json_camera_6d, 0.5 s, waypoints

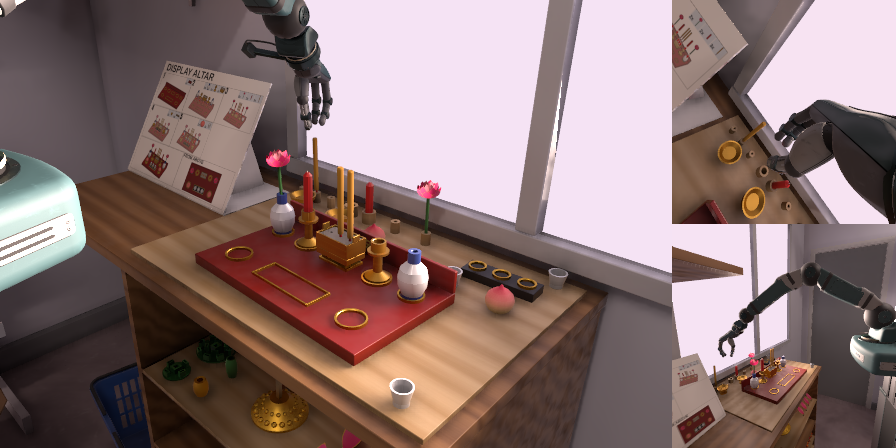R -45 -207 1148, 0 91 42, 45 -37 81, 26, tips 15 27 125, 24 67 126, 6 67 125. Base. Camera 509, 1 -91 -42
{"arm": {"position": [-0.045, -0.207, 1.148], "rotation": [-0.892, -0.185, 0.413, 0.452, -0.373, 0.810], "gripper": 0.026, "thumb": [0.015, 0.027, 0.125], "index": [0.024, 0.067, 0.126], "middle": [0.006, 0.067, 0.125]}, "base": [0.000, 0.000, 0.000]}

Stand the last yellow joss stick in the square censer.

{"arm": {"position": [-0.044, -0.204, 1.225], "rotation": [-0.902, -0.185, 0.391, 0.432, -0.372, 0.822], "gripper": 0.026, "thumb": [0.015, 0.026, 0.125], "index": [0.024, 0.068, 0.126], "middle": [0.006, 0.068, 0.125]}, "base": [0.000, 0.000, 0.000]}
